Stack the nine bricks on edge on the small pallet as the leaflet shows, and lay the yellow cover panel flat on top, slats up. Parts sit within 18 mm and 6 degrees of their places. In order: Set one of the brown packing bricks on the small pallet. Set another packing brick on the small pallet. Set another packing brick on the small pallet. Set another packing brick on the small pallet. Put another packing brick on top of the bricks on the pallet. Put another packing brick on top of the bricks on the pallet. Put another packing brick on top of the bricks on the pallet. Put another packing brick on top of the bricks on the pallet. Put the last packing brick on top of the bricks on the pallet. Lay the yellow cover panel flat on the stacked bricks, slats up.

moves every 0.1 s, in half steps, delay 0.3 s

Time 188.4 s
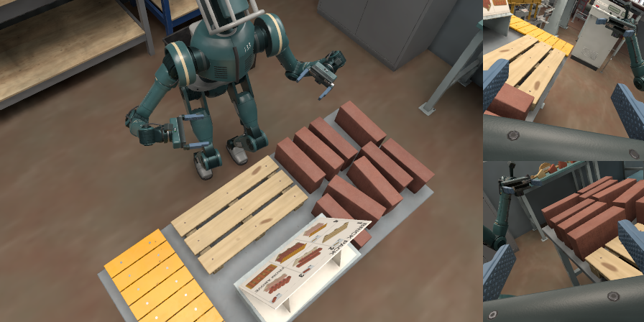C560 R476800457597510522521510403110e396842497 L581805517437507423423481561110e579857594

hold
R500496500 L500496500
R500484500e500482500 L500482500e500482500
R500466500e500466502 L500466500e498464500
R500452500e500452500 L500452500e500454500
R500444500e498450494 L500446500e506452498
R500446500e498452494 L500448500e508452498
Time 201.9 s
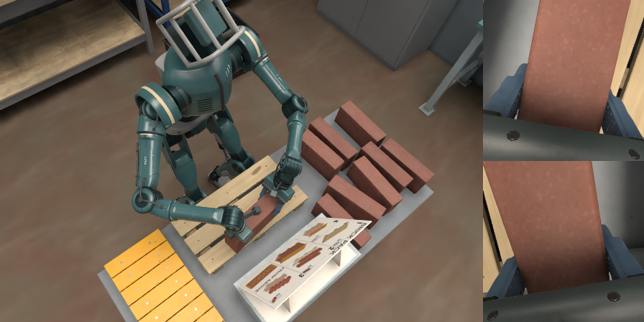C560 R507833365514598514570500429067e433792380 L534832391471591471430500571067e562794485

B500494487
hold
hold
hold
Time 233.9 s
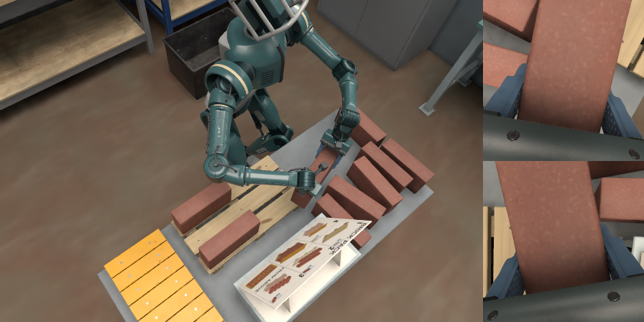C560 R569830410525591533578501438067e478782409 L591830438474591469421499562067e617793526

R500478504500498496500 B502496455
B501497466
B501498478
R502478504 B501500490
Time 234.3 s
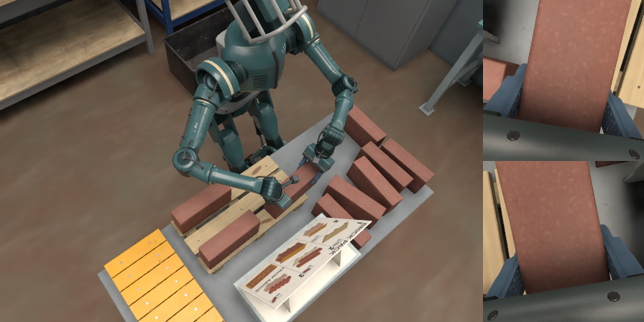C560 R548829401530591529567501426067e461782413 L574830425470591473432499574067e615793511

hold
hold
hold
hold
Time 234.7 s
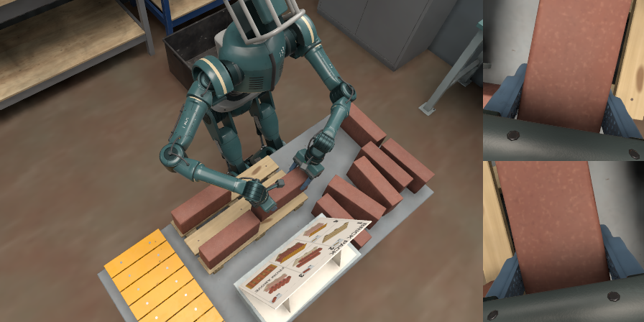C560 R538829399532591526562501421067e452782417 L565830420468591476438499578067e613793503

R502506506500498500500 L504506508500498500500
R508526508 L510528512
R506546506 L508548510
R500544496498498498500 L502546500498498498500
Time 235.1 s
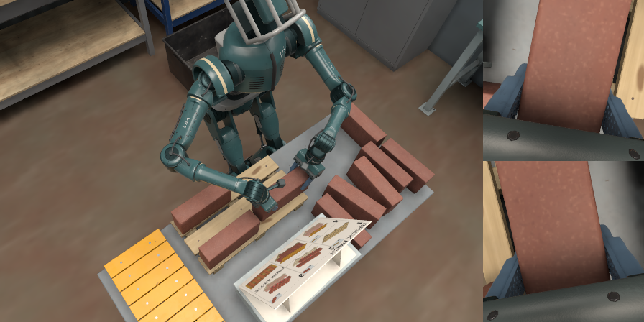C560 R538830399532591526562501422067e453782417 L566830421468591475438499578067e613794503

R494542494 L494544498
R492534494 L494536496
R494520494 L496522496
R496510496 L498512498
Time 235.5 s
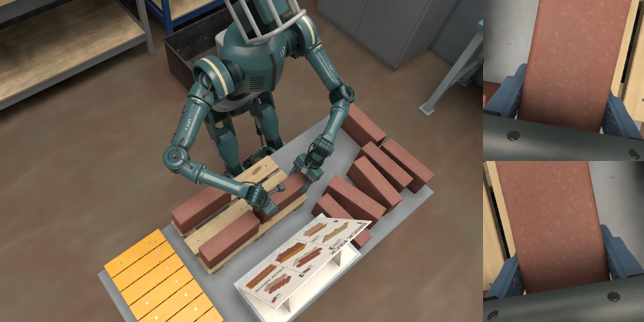C560 R539841400531591527563502422067e454786417 L567842422468591476437499578067e612798505

R496502496 L498504498
R498500496 L500506498
R498502496 L500506498
hold
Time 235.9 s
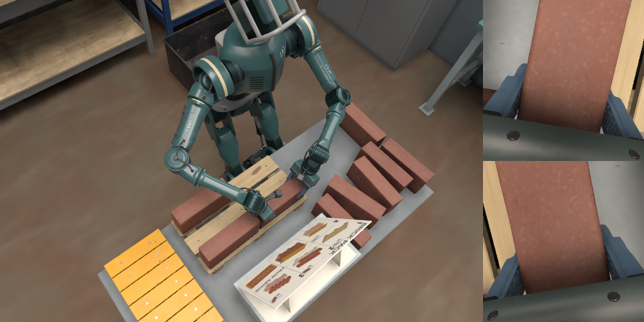C560 R538851399532591527563501422067e454789418 L565851421469592476437499578067e610802505

hold
R500512498500500502511 L498516496500500502511
hold
hold
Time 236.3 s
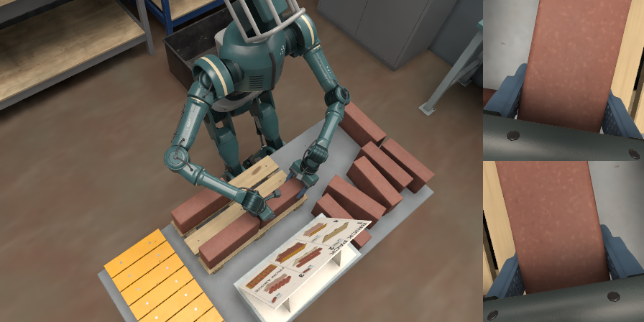C560 R538851399532591526563500422067e454789418 L565851421469592475437500578067e609802505

hold
R498480502 L500480502
R500450500 L500450502
R506428500500498500500 L506426506500496500500
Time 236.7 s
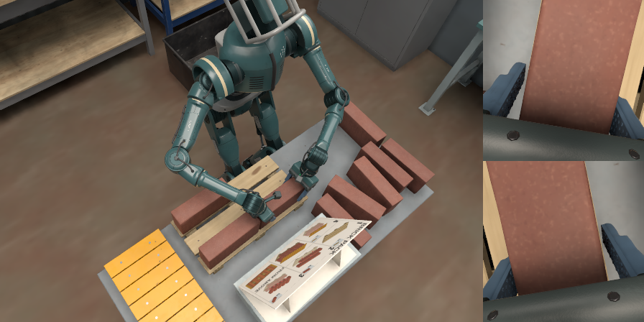C560 R538853398532591526563500422078e455790418 L565853420469592475437500578078e609803505

R518424505500492500500 L511422514500492500500
R528440505500482500500 L515440523500482500500
R536464503500470500500 L513466526502472500500
R540484497498464502500 L511486530502464502500e523512529
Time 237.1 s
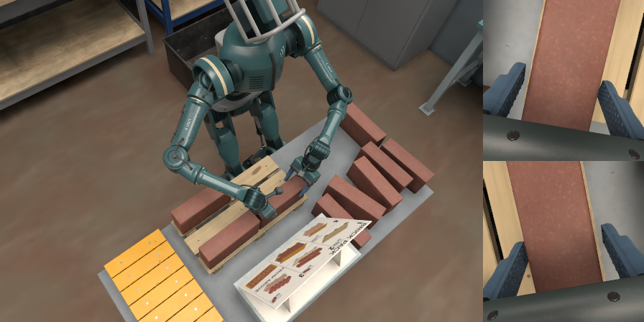C560 R539842399531591527564500423078e454787417 L566842421469591474435500576078e611799505

R546494498494462506500 L513494534502462502500e521518533
R550498500492462508500 L515498539500462500500
R552500500490462508500 L513500540500464500500
R552500502488462506500 L513502540502464500500
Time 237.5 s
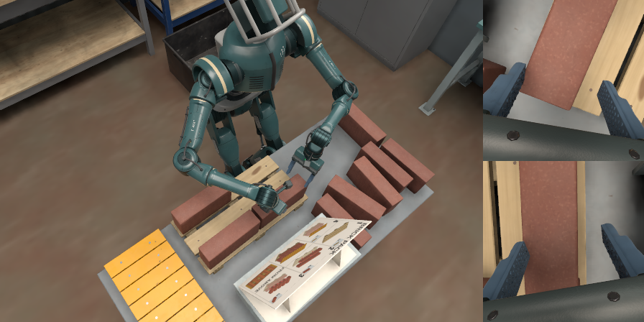C560 R548835399523592532581501441078e468786414 L569835428476591467419499558078e618799511

R554500504486462505500 L511500538502462500500
R554500506488462504500 L511500536500462500500
R556500506488462504500 L509500534500464500500
R550500506486466501500 L507502530502468500500
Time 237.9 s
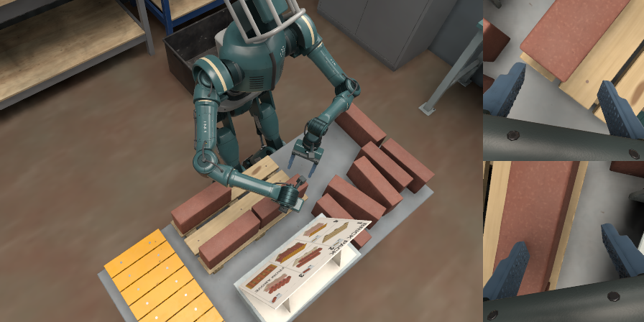C560 R557835399511595530593501463078e480785413 L571835435484591463407499538078e621801516

R540500505486474501500 L503500522502474500500
R524500503490484502500 L503500514500484500500
R510500500 L502500508
hold
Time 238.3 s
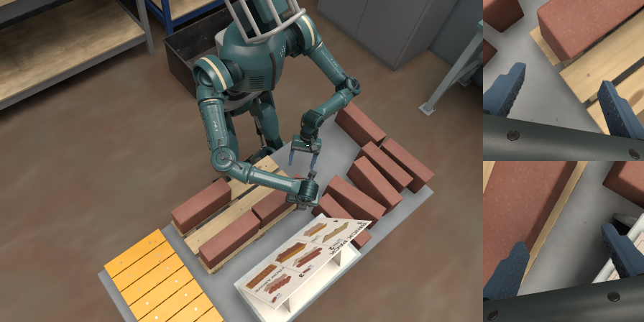C560 R569835401501598522599501489078e498782415 L573835443495591460401499511078e623804521

hold
hold
hold
hold
